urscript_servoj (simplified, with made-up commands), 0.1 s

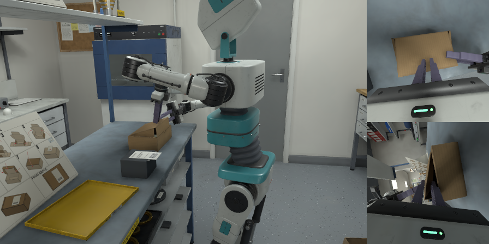R joints 35 52 -50 91 145 -53 15, 476 -93 981, 13 98 -13, -32 -8 -94, 22. L joints 106 16 -100 104 89 -74 100, 452 -13 1010, 26 -10 -96, 17 -98 14, 14. Torso joints 394. Base. Camera -331 1261 1400, 43 -86 -26, -90 -44 -3
right: servoj([0.6107, 0.9096, -0.8743, 1.5870, 2.5385, -0.9273, 0.2593])
right: rq_move(211)
left: servoj([1.8585, 0.2715, -1.7524, 1.8102, 1.5521, -1.2998, 1.7383])
left: rq_move(227)
set_torso([0.394])
set_base([0.000, 0.000, 0.0000])

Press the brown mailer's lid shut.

right: servoj([0.5427, 0.9374, -0.7656, 1.5752, 2.5245, -1.0073, 0.2694])
right: rq_move(212)
left: servoj([1.8572, 0.2722, -1.7536, 1.8107, 1.5507, -1.2986, 1.7388])
set_base([0.000, 0.000, -0.0001])
